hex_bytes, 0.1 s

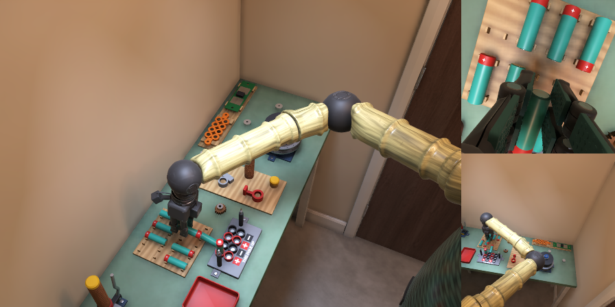R -144 1101 670, -12 99 1, 38 4 92, 20. Base. Camera 1195, 0 76 65, 100 0 0

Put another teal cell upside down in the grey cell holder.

7AA81079187390078EE75800800800
